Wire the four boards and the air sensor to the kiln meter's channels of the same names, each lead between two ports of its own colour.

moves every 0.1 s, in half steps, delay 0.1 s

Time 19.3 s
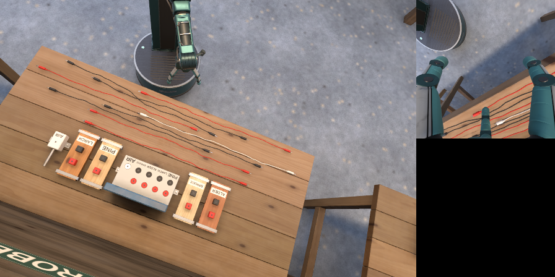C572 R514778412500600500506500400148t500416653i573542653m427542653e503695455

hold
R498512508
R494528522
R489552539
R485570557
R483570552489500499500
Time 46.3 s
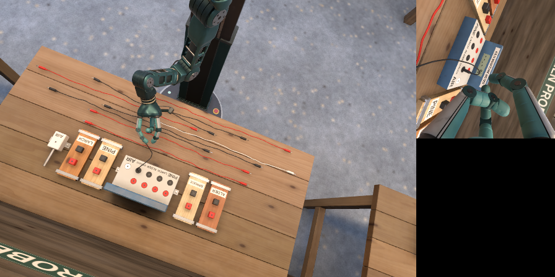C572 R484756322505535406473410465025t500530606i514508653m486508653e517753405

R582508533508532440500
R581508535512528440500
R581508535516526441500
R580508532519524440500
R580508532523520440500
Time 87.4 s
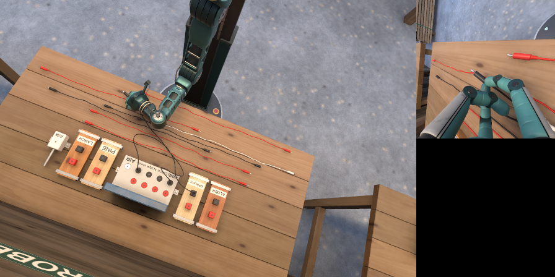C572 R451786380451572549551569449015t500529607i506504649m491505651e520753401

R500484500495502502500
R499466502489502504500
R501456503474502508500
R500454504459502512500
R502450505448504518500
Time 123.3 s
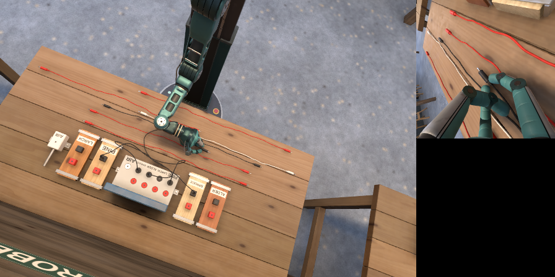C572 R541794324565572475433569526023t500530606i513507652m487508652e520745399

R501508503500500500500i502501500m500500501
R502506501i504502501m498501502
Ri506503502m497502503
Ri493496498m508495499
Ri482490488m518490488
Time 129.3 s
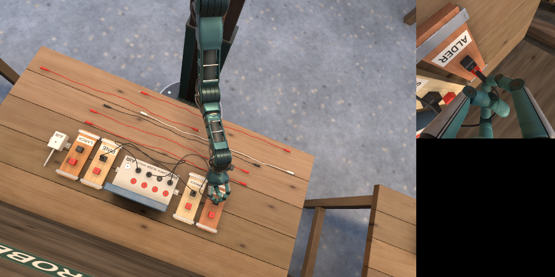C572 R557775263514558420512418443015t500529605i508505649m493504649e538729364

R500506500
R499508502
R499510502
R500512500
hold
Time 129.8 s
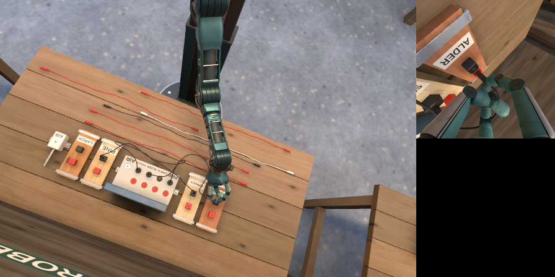C572 R557776263514557419512418444015t500529605i508505649m492504649e538729364

hold
hold
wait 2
R499506502
R499510502
R499514502
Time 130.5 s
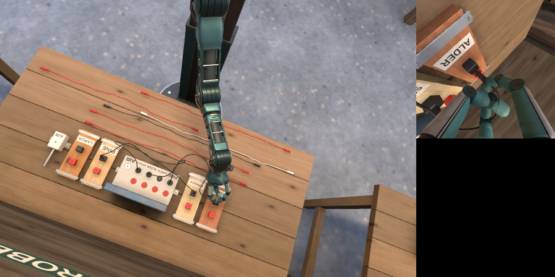C572 R557777263514557419512418444015t500529605i508505649m492504649e538729364

R499518502
R500518500
R499522502
R498524504
R498528504
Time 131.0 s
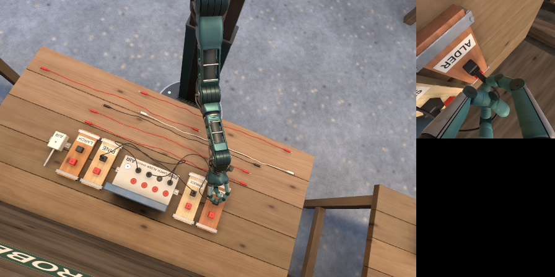C572 R557778262514556418512417445015t500529605i508505649m492505649e538729364

R498532504
R498536504
R499532502
R498534504
R501504494502500501500
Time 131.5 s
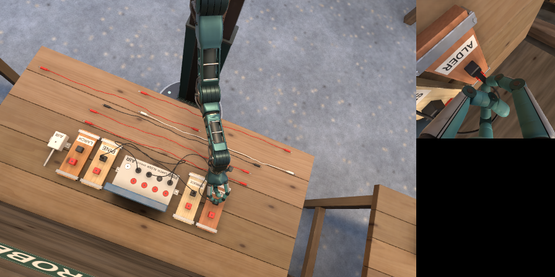C572 R557779262514555418512417446016t500529605i509505648m492505649e538729364

hold
hold
R501506498
Rt500500499
hold
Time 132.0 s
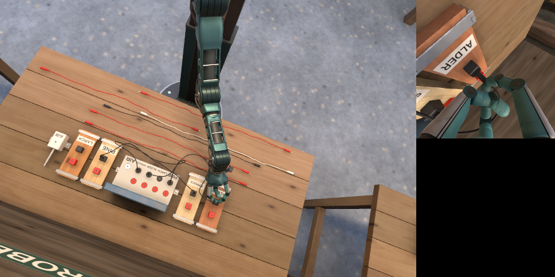C572 R557779262514555418512417446015t500529605i508505648m492504648e538729364

Ri496498497m502499498
Ri509505499m491505500
Rt500500501m491505499
Rt500500502i509505499m491505499
Ri505503501m493504501
Ri500500504m499500504
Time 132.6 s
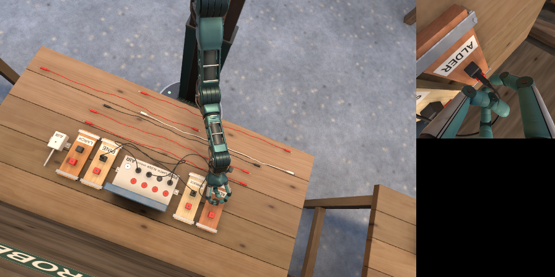C572 R557780261514556418512417445030t500529606i517510647m483510647e538729364

Ri495497503m504497503
Rt500500498i495497502m505497502
Ri497498502m503498502
hold
hold
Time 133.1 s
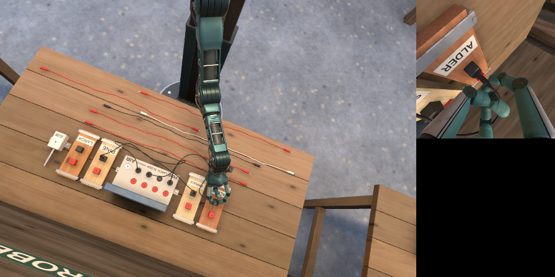C572 R557780261514556418512417445025t500529604i514508652m486508653e538729364

Rt500500501
hold
R499498502t500500502
R498486514
R495470531
R490448550
R488430565497502497500
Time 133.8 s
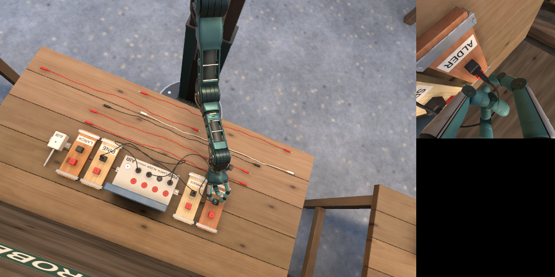C572 R556775266514556418512417445025t500529607i514508652m486508653e537733369

R491430568489510482500
R496438566480518462500
R512454565481522450500
R532466565489520442500
R549482560500518438500
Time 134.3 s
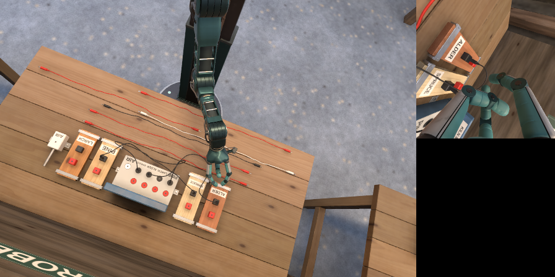C572 R556759283516542411481413455024t500529607i514508652m486508653e532743390

R558496551507516437500
R561504545515514439500
R560506543521514439500
R557506539527512442500
R555506538528512443500
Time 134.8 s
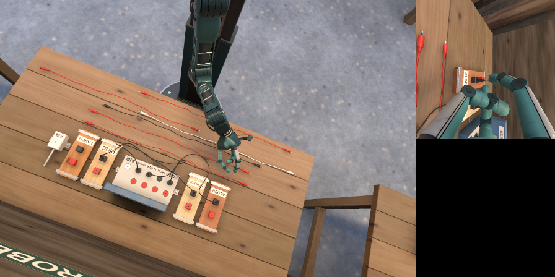C572 R571758295525540412436439454025t500529607i514508652m486508653e531745399

R553506538532512444500
R551506537535510448500
R550508534539508449500
R549514533542508451500
R544522529547510455500
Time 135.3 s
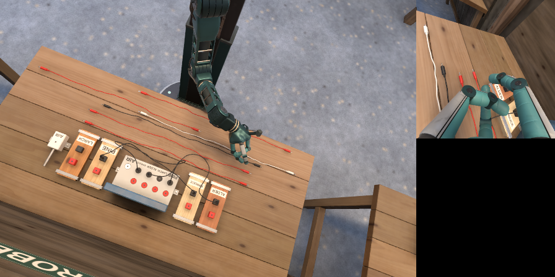C572 R587761307540552424412499453025t500529607i514508652m486508653e531746404

R538532522549510461500
R530540512550512463500
R521548503553514465500
R514550498554514468500
R510552493554516470500
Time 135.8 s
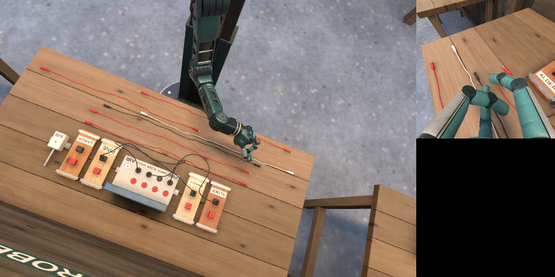C572 R595770311552565444415544471024t500529607i514508652m486508653e531745401

R508554493555518472500
R510552493556516475500
R510546493549514479500
R509540495541512483500
R508536497527508490500
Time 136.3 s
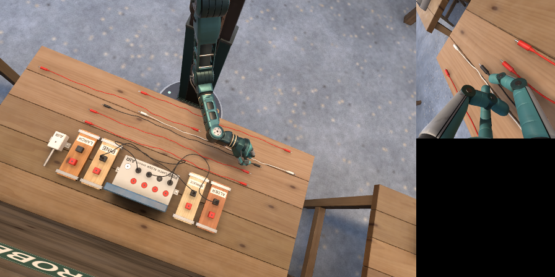C572 R598784310563571470428569512024t500529607i514508652m486508653e533743392

R506530496512504497500
R505518498
R503504499500500500500
hold
hold
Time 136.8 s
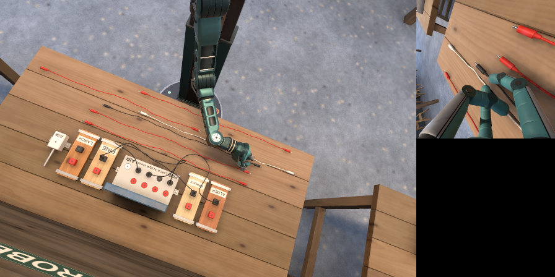C572 R600790310566572477432570523025t500529607i514508652m486508653e534742388

R518506495
R534512489
R534514487
R524516491
R513520495
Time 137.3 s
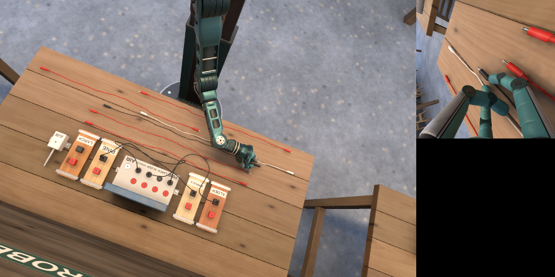C572 R606793307566572477432569523025t500529607i514508652m486508653e537740384

R503518497
R500510500
Ri501501501
Ri502501502m498501502
Ri503502503m496502502
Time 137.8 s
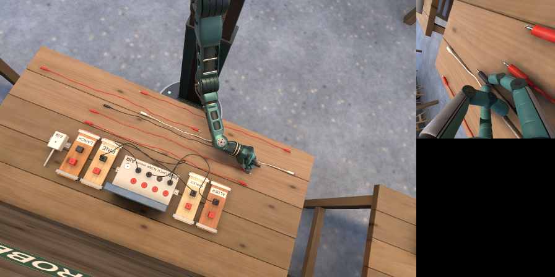C572 R607794307566571477432570523022t500529607i513507652m487507652e538740382

Ri504502503m495503503
Ri505503503m494503503
Ri507504503m493504503
Rt500500499i492495497m509495497
Ri482490489m518490489
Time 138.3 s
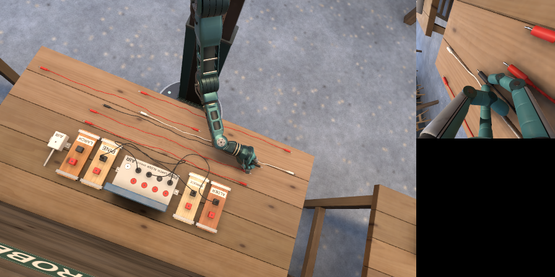C572 R606794307566571477432570523022t500529607i512507653m487507652e538740382

Ri483490489
Ri488494492m512494492
Rt500500501i489495493m511494493
Ri489495493m511494493
Ri489495493m511495493
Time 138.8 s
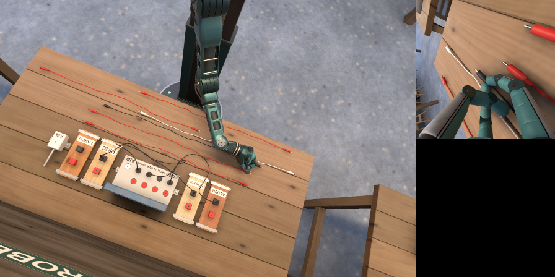C572 R606795307566572477432570523016t500529606i508505651m492505650e538740382

hold
hold
hold
R500482500497500501500
R500460500490498502500
R502438501473492505500
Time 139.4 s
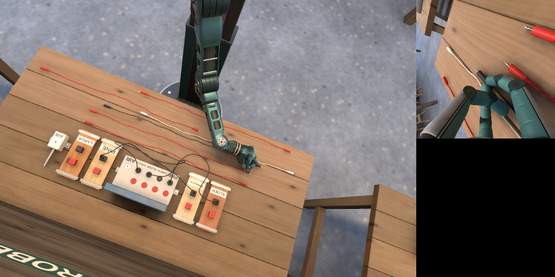C572 R606791307565572475431570521016t500529607i508505650m492505650e537741384

R500430504458484509500
R500420504448480513500
R495414502441480515500
R478416499439484518500
R458424496440488525500
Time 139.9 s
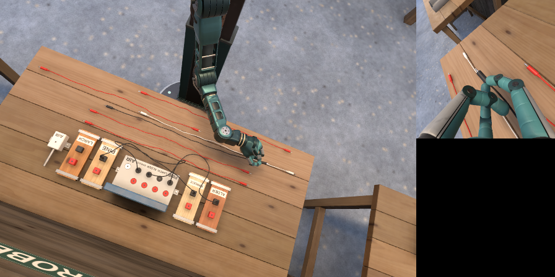C572 R605770307562563453423559478016t500529607i508505650m492505650e535744393

R433438492442494531500
R414452487444498536500
R402464484448500542500
R398472482452500546500
R394478482459502552500
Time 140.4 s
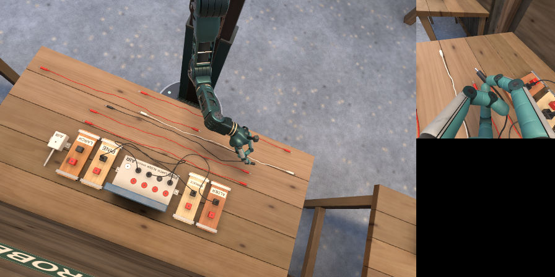C572 R581757303543551426411511456016t500529607i508505650m492505650e530745401

R390480480462504555500
R388480480467502557500
R387480479472502562500
R381478476477504564500
R377478476482504564500
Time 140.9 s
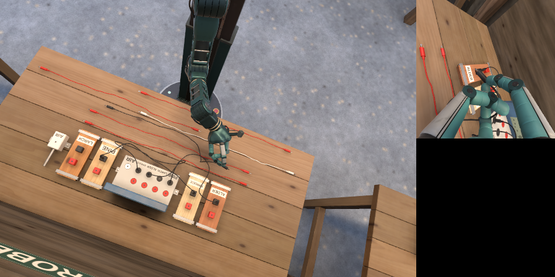C572 R550751297517543411421452462016t500529607i508505650m492505650e528746402

R372476477490504566500
R368476475497506565500
R366476471503508561500
R366478471509510557500
R366488471520510549500
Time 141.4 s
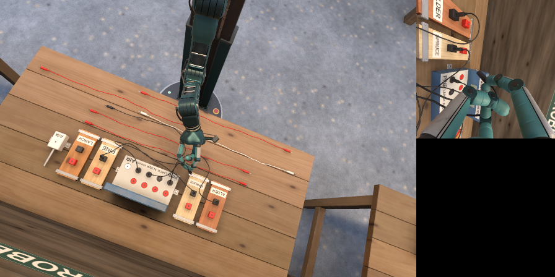C572 R518746292492542409454418466016t500529607i508505650m492505650e525744394

R372506472529510542500
R404550478538504533500
R447592487543500522500
R479606493533498511500
R497594497516500503500
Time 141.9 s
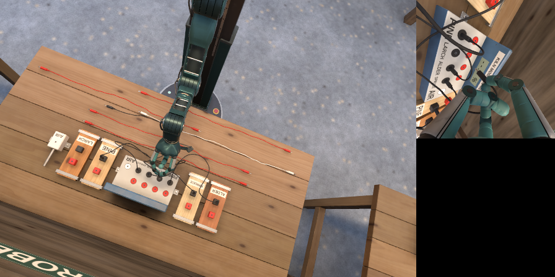C572 R493758287475561425478421443016t500529607i508505650m492505650e519738379

R502572501
R502548501
R500524500
hold
hold
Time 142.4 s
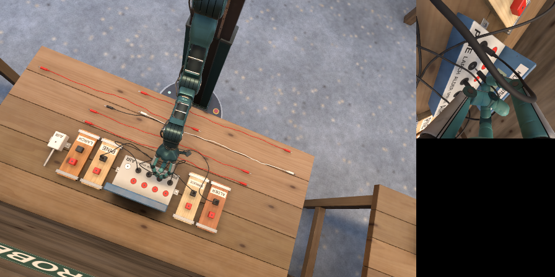C572 R493772287474564428478423440016t500529607i508505650m492505650e519739380

hold
hold
R501502498506500501500
R502506496509500500500
R502506496506500501500
R501508498
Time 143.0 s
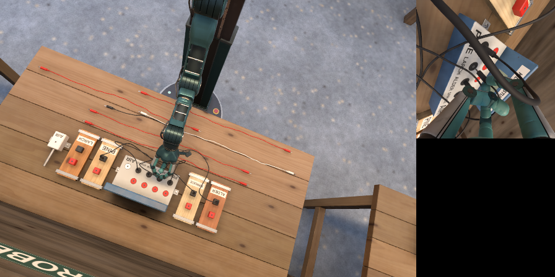C572 R493773287474567430478426437016t500529607i508505650m492505650e519738378

R500508500
R499508502
R499510502
R500512500
hold
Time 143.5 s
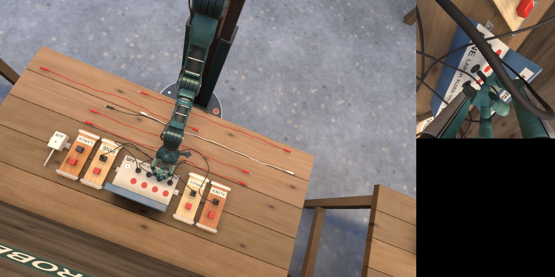C572 R493775287474567430479426437016t500529607i508505650m492505650e519738378

hold
hold
hold
R500506500
R500510500
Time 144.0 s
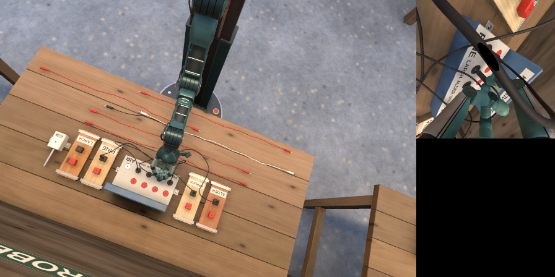C572 R493775287474567430479426437016t500529607i508505650m492505650e519738378

R500516500
R501518503
R501518503
R499522502
R500524500
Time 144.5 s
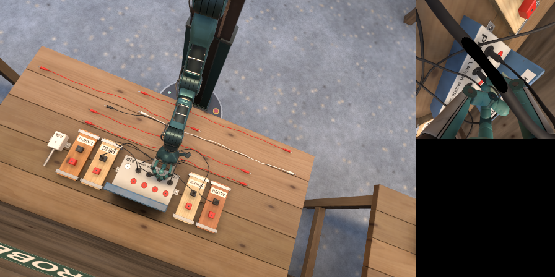C572 R493777287474566430479425437016t500529607i508505650m492505650e519738379

R500528500
R500530500
R501528503
R501532503
R500534500t500500498
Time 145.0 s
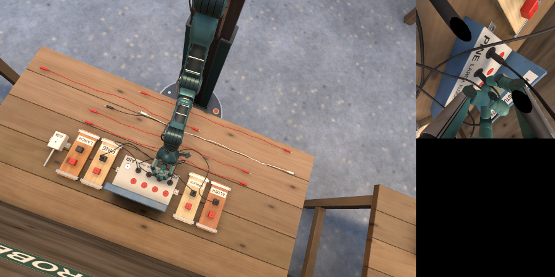C572 R493778287473565429479424438016t500529607i509505649m491505649e520739379

R498504495500500500500
hold
R499506493503500499500
hold
hold
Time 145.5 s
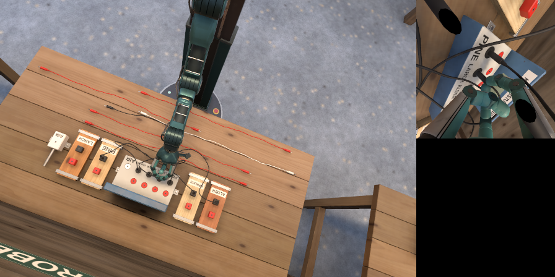C572 R493778286473565429479424439016t500529605i508505649m492505649e520739380

hold
Rt500500502i508504500m492504500
Ri509505499m491505499
R499506497i509505499m491505499
Rt500500498i508505499m491505499
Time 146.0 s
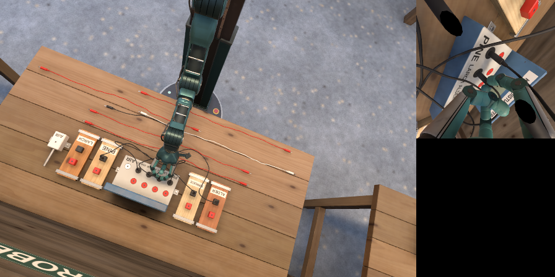C572 R493779286473565429479424438024t500529607i514508649m486508648e520739379

Ri501501502m498501502
Ri497498503m503498503
Ri494497502m506497502
Rt500500501i496498502m503498503
hold
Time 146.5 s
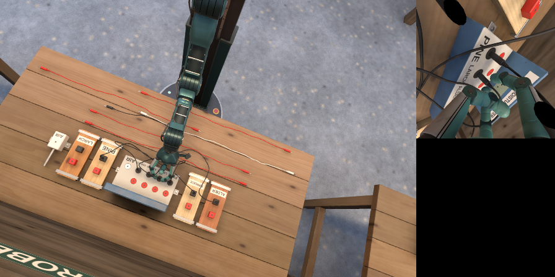C572 R493779286473565429479424438025t500529604i515508651m486508650e520739379

Rt500500502
hold
hold
R505482513
R511462529
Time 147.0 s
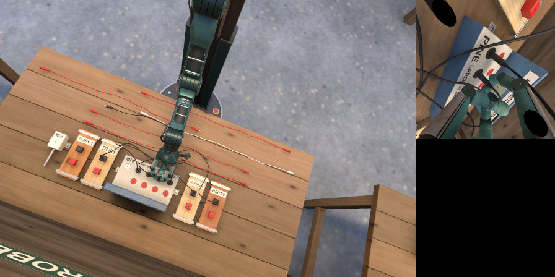C572 R494777287473565429479424438025t500529606i514508652m486508653e520739380

R517440545499500502500
R519424559496496505500
R515418573486488522500
R500424586479478541500
R468448598487478551500
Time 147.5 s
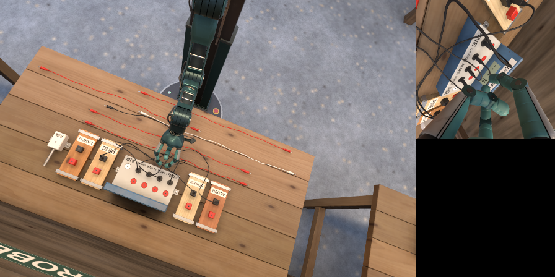C572 R497758303471555421496417444024t500529607i514508652m486508653e524744395

R438474606502482558500
R420496602519488559500
R415508593531490558500
R417512585537490554500
R422512583542492552500
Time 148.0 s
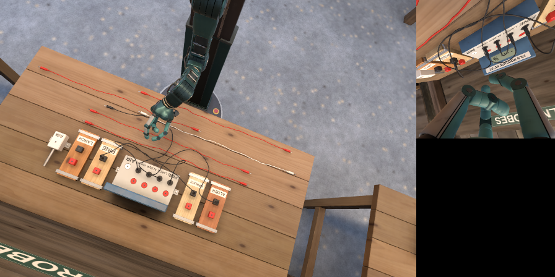C572 R477756329456550425542438434024t500529607i514508652m486508653e528746416

R427512579548494548500
R428512575552494544500
R429510573557496539500
R431512569558498536500
R434518567561500530500
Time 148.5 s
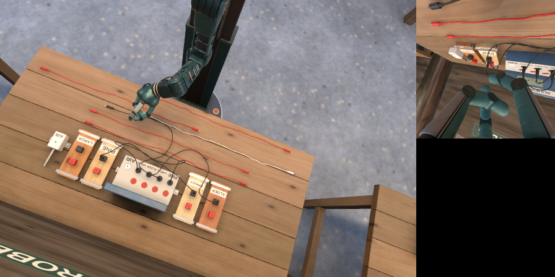C572 R458759350439561449560494421025t500529606i514508652m486508653e531746421

R437522561563500525500
R443532553567500517500
R450544543567500511500
R463556527566496506500
R477562512564490501500
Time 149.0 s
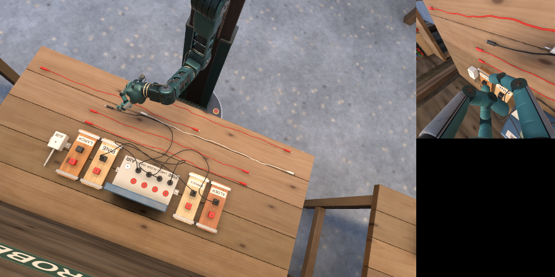C572 R444769364431571487560547435024t500529607i514508652m486508653e528746415

R483568503565488497500
R487566500563488496500
R487558499555488495500
R488548501543492493500
R490540502526496496500
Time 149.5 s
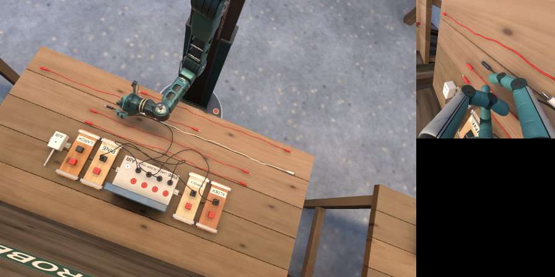C572 R440785365434572519567569473024t500529607i514508652m486508653e523746406

R492534503510498498500
R495520502
R499508502500500500500
R500500500
hold
